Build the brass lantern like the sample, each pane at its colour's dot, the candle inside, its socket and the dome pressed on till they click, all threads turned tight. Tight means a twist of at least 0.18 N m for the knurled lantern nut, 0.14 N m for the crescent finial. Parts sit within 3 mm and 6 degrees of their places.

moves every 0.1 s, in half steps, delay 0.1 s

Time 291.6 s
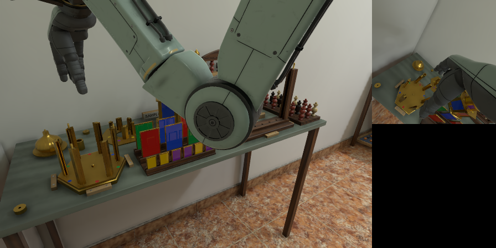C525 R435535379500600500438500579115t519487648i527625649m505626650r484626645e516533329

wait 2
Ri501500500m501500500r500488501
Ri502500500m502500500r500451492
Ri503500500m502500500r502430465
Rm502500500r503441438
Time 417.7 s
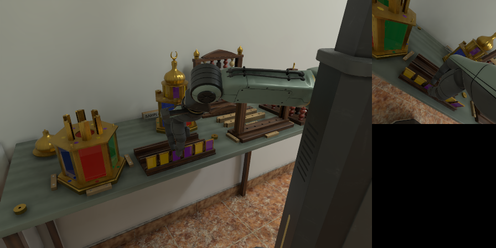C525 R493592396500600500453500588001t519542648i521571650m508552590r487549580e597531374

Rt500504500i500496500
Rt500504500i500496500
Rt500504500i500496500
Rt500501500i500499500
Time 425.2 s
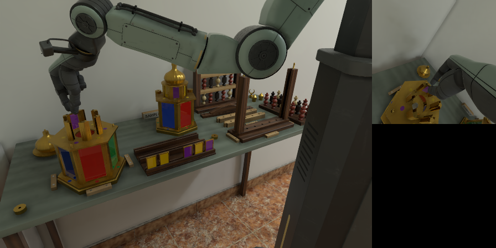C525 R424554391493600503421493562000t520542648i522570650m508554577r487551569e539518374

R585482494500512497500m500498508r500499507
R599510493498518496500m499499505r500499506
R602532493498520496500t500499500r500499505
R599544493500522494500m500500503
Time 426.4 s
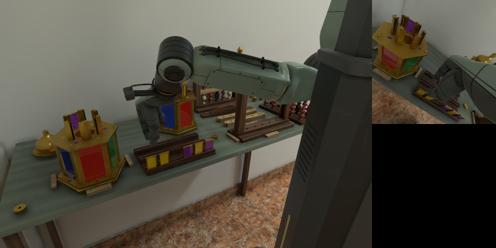C525 R477579388499600500451499587006t520538648i521574650m508552590r487549579e580531372

R506522500
hold
hold
hold
hold
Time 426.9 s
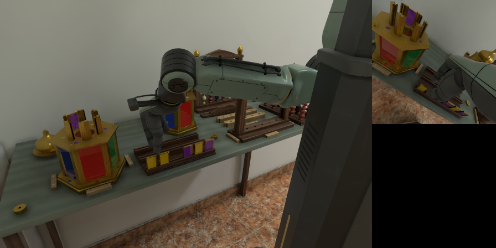C525 R478584388500600500452500588006t520538648i521574650m508552590r487549579e582531373

R493510496
R486520492
R487528493
R491534495
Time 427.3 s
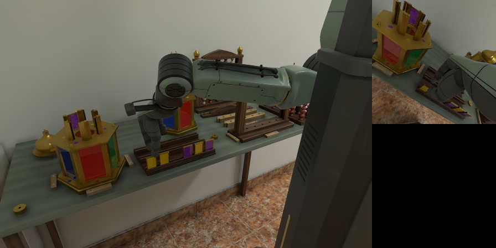C525 R476586387500600500452500588006t520538648i521574650m508552590r487549579e581531372

R497530497
R500520500
R501510501
hold
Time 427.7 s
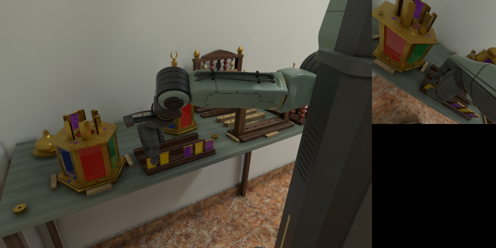C525 R475592386500600500452500588006t520538648i521574650m508552590r487549579e579531372

R500500500
Rt500501500i500498500
Rt500504500i501495500
Ri501495500
Rt499504500i500494500
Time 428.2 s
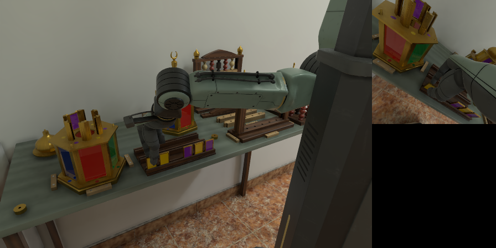C525 R475592386500600500452500588003t520540649i522571650m508552590r487549579e579531372

Rt500504500i500495500
Rt500504500i500494500
Rt500504500i501495500
Rt500504500
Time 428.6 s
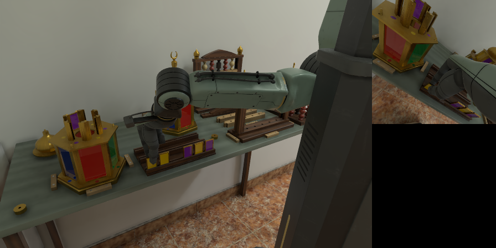C525 R475592386500600500452500588000t520544649i522566651m508552590r487549579e579531372

Rt500503499i501495498m500500499
Rt500506498i501492497m500500497r500500498
Rt501510496i502489495m500499496r500500496
Ri502490496m500500496
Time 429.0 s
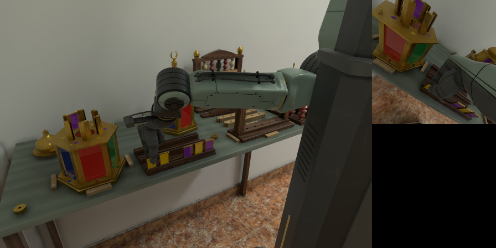C525 R475592386500600500452500588000t519545649i522564650m508552588r487549578e579531372

Rt501510497i502489497m500500496r500500497
Rm500500496r500500497
Rm500500496r500500497
R500496500m500500496r500501497
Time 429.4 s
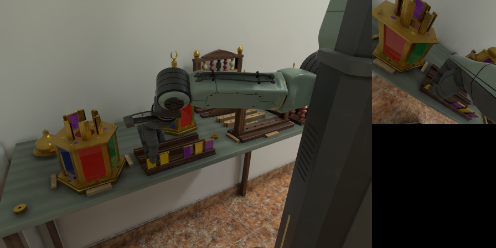C525 R475592386500600500452500588000t520545649i523563651m508552583r487549574e579531372

R500478500m500500496r500501497
R497458500
R485438505m500501497r500501497
R468426511
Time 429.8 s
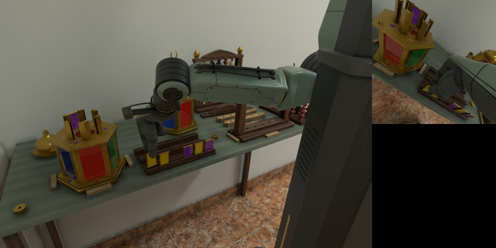C525 R475586387500600500452500588000t519545649i523563651m508552578r487550570e579531372

R454420515
R447418516501502499500t502510497m500501499r500501499
R444416516503512500500
R444418516503522500500
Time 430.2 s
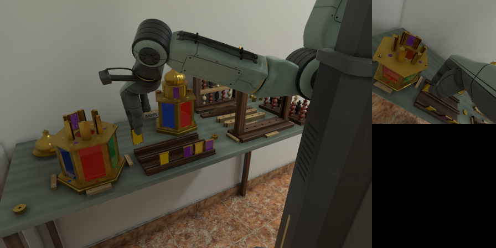C525 R464568390500600500454500589000t519545649i523563651m508554576r487551568e569529372

R443424515501530501500
R443426515503534503500
R441426514504534501500
R438428511503534500500
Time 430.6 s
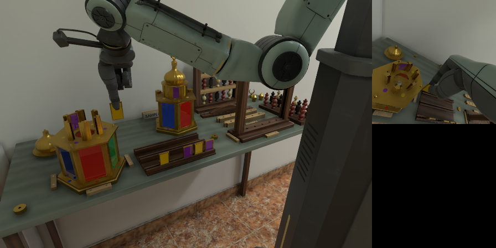C525 R452551393498600502475498597000t519545649i523563651m508554576r487552568e548523370

R432434508503536500500
R430444508503534500500
R438480505503530500500t503511497
R452516505503526500500
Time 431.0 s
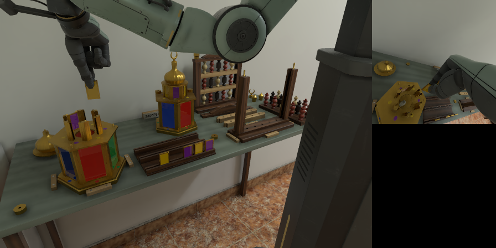C525 R437538395499600504502496600000t519545649i523563651m508554576r487552568e525509368

R475534501503520500500
R490534499501514501500
R499522499
R500506500501502501500
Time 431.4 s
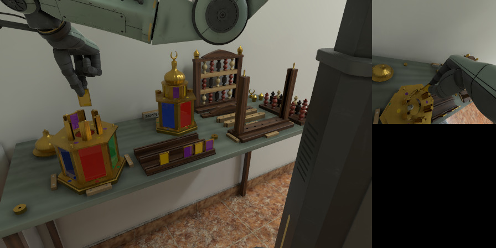C525 R432545396501600506516494599000t520545649i523563651m508554576r487552568e516500368

hold
hold
hold
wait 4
R503502500
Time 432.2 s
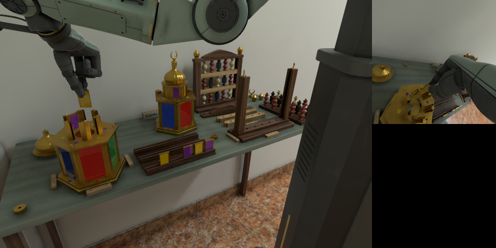C525 R432545396500600507516493598000t520545649i523563651m508554576r487552568e516500368

R503504500504504501500
R503506500507506501500
R501508499
R500510500
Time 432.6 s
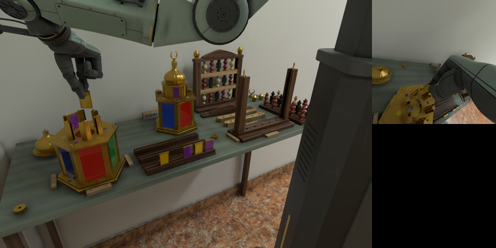C525 R432546396500600510519490598000t520545649i523563651m508554576r487552568e516500367

R500510500t504510497i501491497
R500510500
R500510500
R500508500
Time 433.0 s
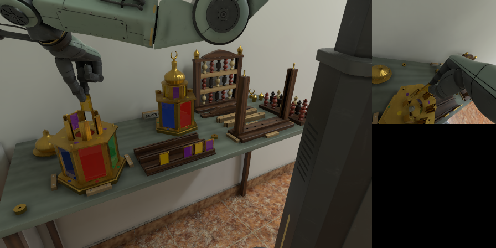C525 R432548396500600510519490598000t520545649i523563651m508554576r487552568e516500367

hold
hold
hold
R503514500
R501530499
